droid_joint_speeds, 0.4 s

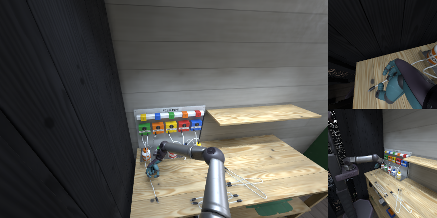R joints 27 87 64 73 -37 68 -19, 489 159 125, -73 -2 -68, 36 84 -40, 13, tips 18 27 106, 17 66 108, 6 44 74, -10 40 66, -21 39 60. Torso joints 831. Base. Camera 34 141 925, 87 -11 -47, -13 -99 0

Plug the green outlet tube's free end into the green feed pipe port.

[-0.04, 0.17, 0.05, -0.04, -0.09, 0.16, -0.66, 0.86, 0.000, 0.000, 0.000, 0.000, 0.000, 0.000, 0.000, 0.000, 0.000, 0.000, 0.000, 0.000, 0.000, 0.000, 0.000, 0.000, 0.000, 0.000, 0.000]
